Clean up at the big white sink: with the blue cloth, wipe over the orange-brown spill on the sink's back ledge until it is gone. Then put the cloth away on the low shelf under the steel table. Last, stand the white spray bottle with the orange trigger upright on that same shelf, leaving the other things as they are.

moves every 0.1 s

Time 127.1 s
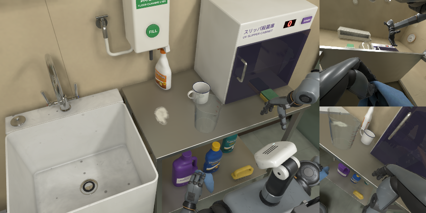C544 R622720454503599485460515590096t517487622i529606623m506607625r482607621e705713419 L551803435541512590510598483000t516463623i524448625m506448626r487452621e490786320

L475520517490483496500
L475519517489484496500
L476518518489484496500
L476518519489484496500
L476519519488485497500
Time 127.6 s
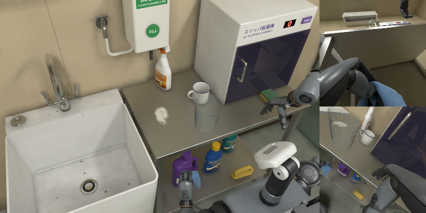C544 R622720454503599485460515590096t517487622i529606623m506607625r482607621e705713419 L537814445515527595525592469000t515463623i524448625m506448626r487452621e500794315

L476519519487485497500e526517498
L476519519487485496500
L476521520488485496500
L476524520488486496500
L476528520488486495500
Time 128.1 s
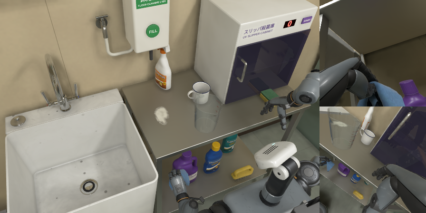C544 R622720454503599485460515590096t517487622i529606623m506607625r482607621e705713419 L523826456493548588541581459000t515463623i524448625m506448626r487452621e514804318

L476534520488486494500
L478541519490487495500
L482547515493490496500
L487551510496494498500
L492553506498497499500
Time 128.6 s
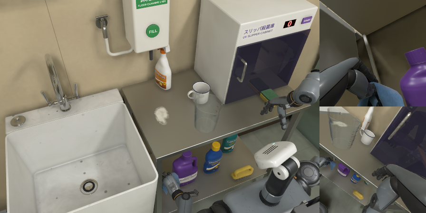C544 R622720454503599485460515590096t517487622i529606623m506607625r482607621e705713419 L512849465481561577556571457000t515463623i524448625m506448626r487452621e521811331

L496554503499499500500e504507523
L498554502e501506526
L498554501e503505530
L498553501e505504534
L499547500
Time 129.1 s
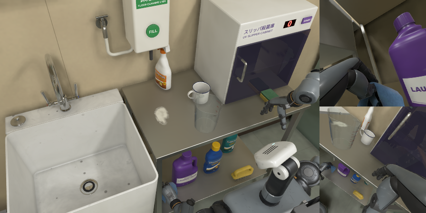C544 R622720454503599485460515590096t517487622i529606623m506607625r482607621e705713419 L511878466481562576556571457000t515463623i524448625m506448626r487452621e523814346

L499540500
L499532499
L499525499
L500514499
L500505500
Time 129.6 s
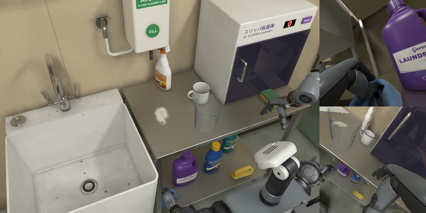C544 R622720454503599485460515590096t517487622i529606623m506607625r482607621e705713419 L511894466481562576556571457000t515463623i524448625m506448626r487452621e527814361

hold
L500500500
hold
Lt507465483
Lt505475489i499514493m500506495r500494501
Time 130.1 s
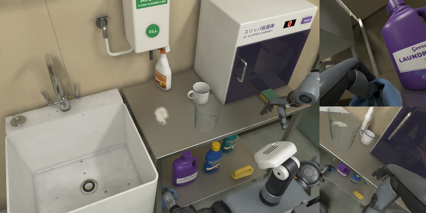C544 R622720454503599485460515590096t517487622i529606623m506607625r482607621e705713419 L511894466481562576556570457000t515463623i524448625m506448626r487452621e527814361

Lt503497498i501495499m500491499r499489501
Lt502514500i502483500m500486499r498480501
Lt502518501i502482500m500483499
Lt500518502i502483500m500487500r499491499
Lt500507501i501493499m500494500r499494499
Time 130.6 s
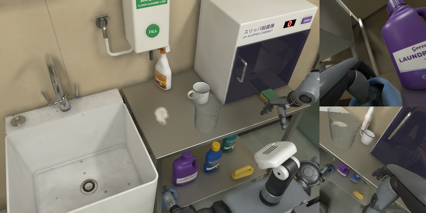C544 R622720454503599485460515590096t517487622i529606623m506607625r482607621e705713419 L511894466481562576556570457031t517477623i526430625m506430624r486432621e527814361

hold
Lt500499500i500501500
hold
L500498500t500502500i500498500m500498500r500497500
L502490498t500508500i501492500m500492500r499492500
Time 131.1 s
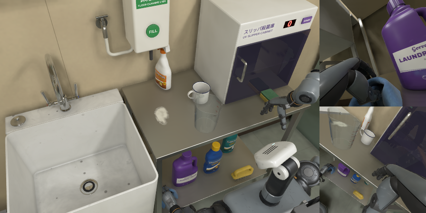C544 R622720454503599485460515590096t517487622i529606623m506607625r482607621e705713419 L511894466481562576556570457034t517479624i526428625m506428624r485428621e527814361

L504481495500501499500t500513500i501487500m500487500r499487500
L506474492501502499500
L510469491502503499500e490498465
L518463490503505497500e489495462
L525458488504508495500
